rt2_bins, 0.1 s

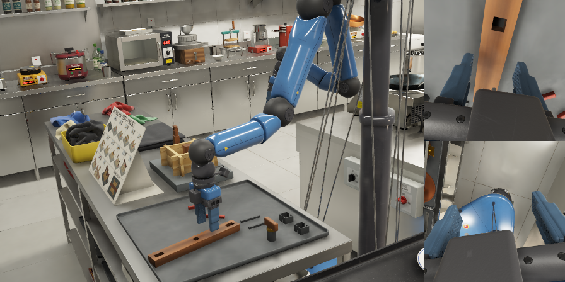R 327 -297 201, 24 -8 -97, -32 -95 0, 94. L 350 639 61, 0 0 -100, 82 -58 0, 54. Base. Camera -96 1804 719, 32 -90 -31, -95 -31 -7

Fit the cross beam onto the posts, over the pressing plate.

0 128 128 128 128 128 128 0 128 128 128 128 128 128 108 130 133 128
